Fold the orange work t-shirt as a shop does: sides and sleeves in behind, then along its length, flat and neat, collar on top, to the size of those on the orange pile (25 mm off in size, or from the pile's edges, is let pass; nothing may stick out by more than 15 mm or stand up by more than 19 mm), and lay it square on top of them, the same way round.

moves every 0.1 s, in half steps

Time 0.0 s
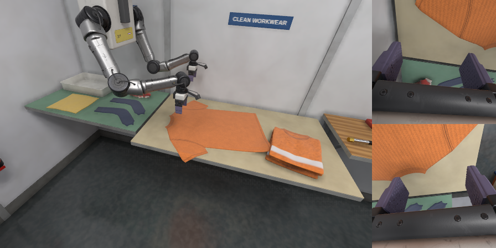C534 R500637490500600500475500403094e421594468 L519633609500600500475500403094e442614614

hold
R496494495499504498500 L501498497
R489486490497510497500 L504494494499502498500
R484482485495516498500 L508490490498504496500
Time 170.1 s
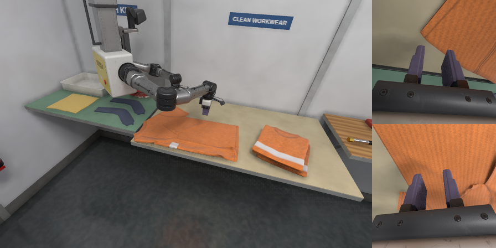C534 R541655511500600500474500403030e481603454 L486671583501600500475500403030e436633647

hold
hold
hold
hold
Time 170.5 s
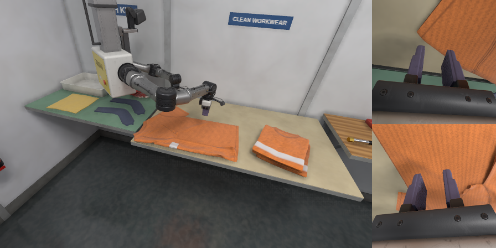C534 R540655510500600500474500403030e481603454 L486671582501600500475500403030e436633647

hold
hold
hold
hold
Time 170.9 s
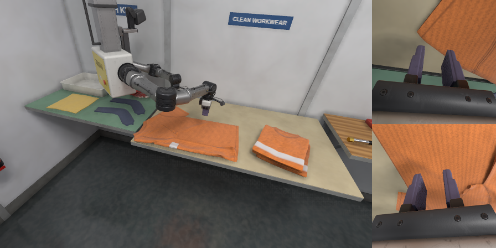C534 R540655510500600500474500403030e481603454 L486671582501600500475500403030e436633647

R519508507 L501502502500498500500
R539518513 L502506504500496500500
R555524519 L505508506500494500500
R564528524499500498500 L505510506500492500500
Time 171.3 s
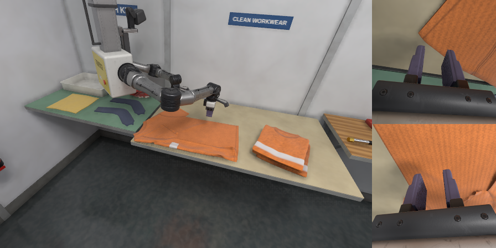C534 R548659512500600500474500403030e486606459 L486673583501600500478500403030e436634647

R571532525 L503510507500490500500
R576536527 L503512507500490500500
R581536529 L505512506500492500500
R584536530 L506512508500490500500
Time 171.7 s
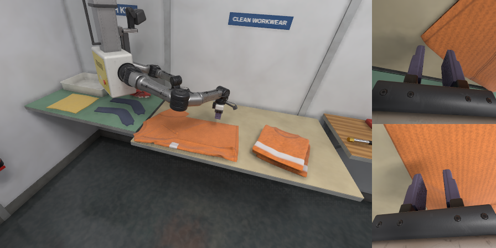C534 R566667519500600500475500403030e497612472 L487675584500600500485500401030e435635647

R584536530500500496500 L504512509500490500500
R581536529 L503512507500492500500
R573534526e542518586 L503510507500492500500
R568530524 L505508506500492500500
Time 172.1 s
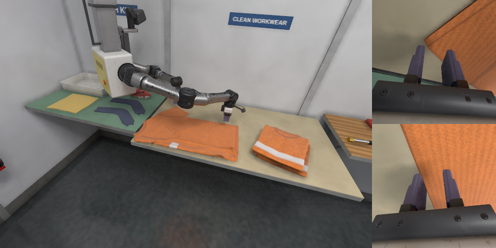C534 R583675525501600500475500403030e507618490 L488678586500600500492500400030e435637648

R559524519 L504508505500492500500
R547520516 L503506503500494500500
R526510508 L501504502
R510502502
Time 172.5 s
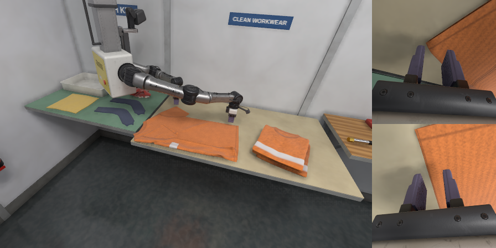C534 R591678528501600500475500403030e512621506 L489679587500600500496500400030e434637648

hold
R501500497499500498500
R500500500
hold
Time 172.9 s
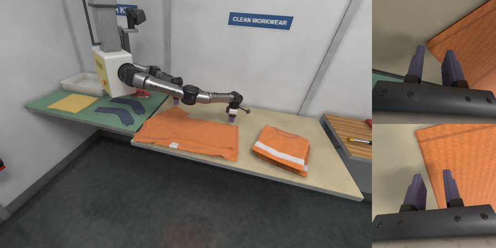C534 R591678528502600500475500403030e512621506 L489679587500600500496500400030e434637648

hold
R500506500 L500506500
R500512500 L500512500
R500518500 L498518501
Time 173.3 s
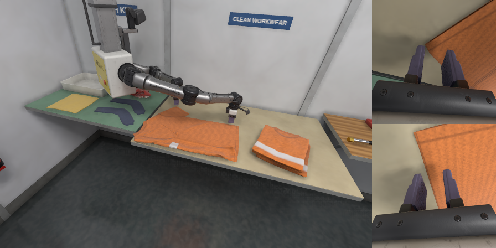C534 R591680528503600500475500403030e512621506 L489681587500600500496500400030e434638648

R500522500 L498520501
R501526497 L498522501
R501526497 L498524501498500501500
R500524500 L498524501
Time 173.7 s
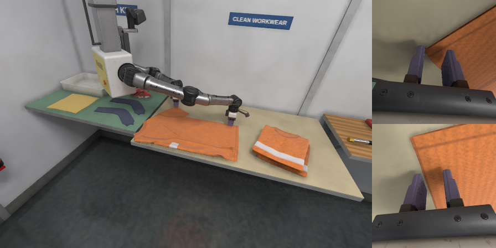C534 R591685527503600500475500403030e512624509 L488686587500600499495499400030e433641647

R500522500 L499522503
R502520499 L500518500
R501516497 L500514500
hold
